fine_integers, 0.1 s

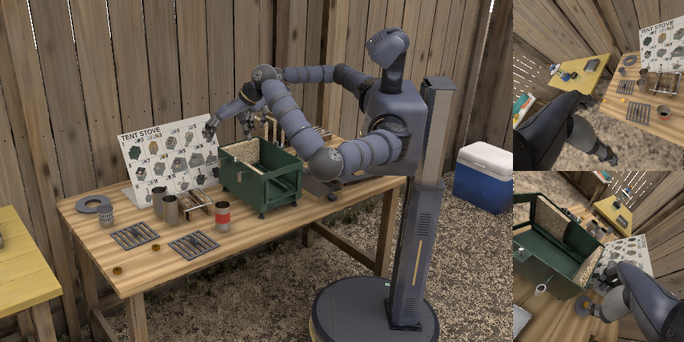R 522 -339 956, 1 1 -100, 75 66 2, 31, tips 15 24 124, 21 70 125, 4 70 125, -13 70 122, -28 73 109. L 566 273 1174, 0 0 -100, -100 0 0, 96, tips 15 12 123, 21 -106 124, 4 -106 125, -13 -107 122, -28 -104 102. Base. Camera 383 1766 1836, 6 -89 -46, -100 -7 1
52228,-33939,95571,12937,28539,209,3074,1469,2405,12422,2081,6959,12525,433,6999,12545,-1304,7035,12178,-2805,7254,10935,56613,27320,117396,22209,-22200,6,9600,1509,1201,12308,2107,-10565,12424,400,-10619,12530,-1251,-10691,12154,-2811,-10437,10222,0,0,0

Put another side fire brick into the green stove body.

52446,-39184,95054,12933,28538,162,3087,1483,2389,12424,2079,6966,12523,436,7007,12543,-1302,7042,12175,-2801,7273,10935,56630,27332,117391,22214,-22202,1,9600,1509,1201,12308,2107,-10565,12424,400,-10619,12530,-1252,-10691,12154,-2811,-10437,10222,0,0,-3
